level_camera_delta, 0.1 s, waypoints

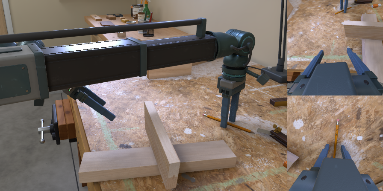R 255 411 774, 1 100 1, 69 -1 72, 40. L -103 341 709, 65 71 28, 39 1 -92, 80. Camera 1304, 0 39 92, 100 0 0

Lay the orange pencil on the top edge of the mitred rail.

R501500501500500500460 L500500500500500500500
